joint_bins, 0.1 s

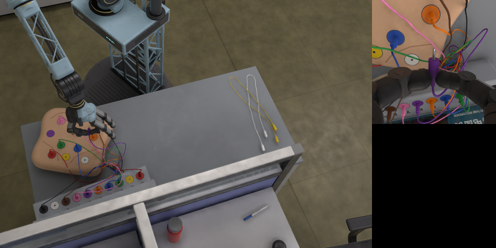R joints 9 45 61 115 -51 37 -61, 547 415 197, 6 25 -97, -77 62 12, 4, tips 0 -15 157, 30 95 176, 0 12 160, -30 95 176. Torso joints 543. Base. Camera 952 1186 1811, -39 -28 -88, -67 74 6

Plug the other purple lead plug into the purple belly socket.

140 130 129 131 137 118 97 0 128 128 128 128 128 128 128 128 128 128 128 128 128 128 128 128
